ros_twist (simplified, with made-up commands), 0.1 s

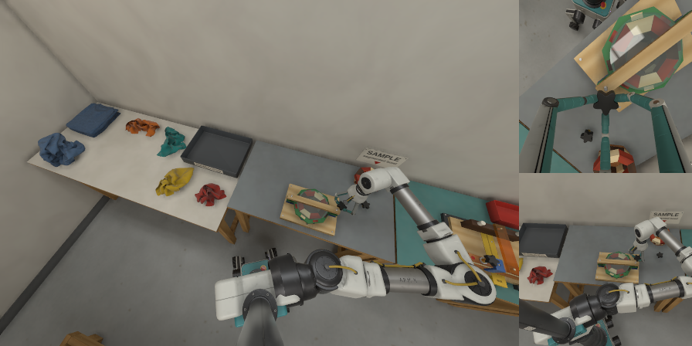R 279 -506 154, 2 0 -100, 99 -14 2, 31, tips 0 -21 198, 19 12 199, -20 11 199. Base. Camera 49 -25 1046, 49 -9 -87, -19 -98 -1

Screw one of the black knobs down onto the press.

twist: {linear: {x: -0.008, y: 0.027, z: -0.017}, angular: {x: 0.00, y: 0.00, z: 0.00}}
gripper: {position: 0.017}
thumb: {thumb_x: 0.000, thumb_y: 0.000, thumb_z: 0.000}
index: {index_x: 0.000, index_y: 0.000, index_z: 0.000}
middle: {middle_x: 0.000, middle_y: 0.000, middle_z: 0.000}
cmd_vel: {linear: {x: 0.000, y: 0.000}, angular: {z: 0.00}}
